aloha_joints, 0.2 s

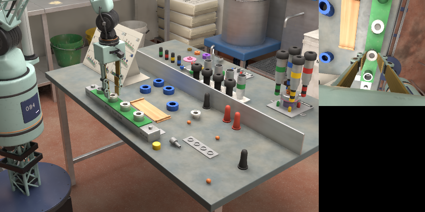R joints -13 29 136 0 15 41, 533 116 99, 0 0 -100, -46 -89 0, 44. Torso joints 123. Base. Camera 1433 -1360 939, -36 80 -47, 91 41 0
[-0.228, 0.501, 2.381, -0.006, 0.259, 0.710, 0.25, 0.123, 0.000, 0.000, 0.000]

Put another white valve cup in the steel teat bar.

[-0.228, 0.501, 2.381, -0.006, 0.259, 0.710, 0.34, 0.123, 0.000, 0.000, 0.000]
